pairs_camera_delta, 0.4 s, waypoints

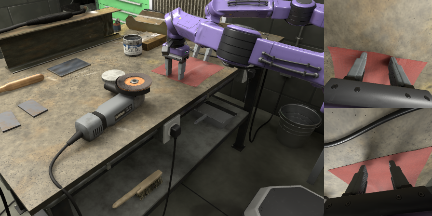R 177 -234 1144, -26 91 31, 74 40 -55, 50. L 52 -137 1011, 0 82 58, -79 -36 50, 50. Camera 1350, 1 -82 -58

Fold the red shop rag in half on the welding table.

R: position x=+0 y=+9 z=+7 | L: position x=-1 y=+9 z=+7
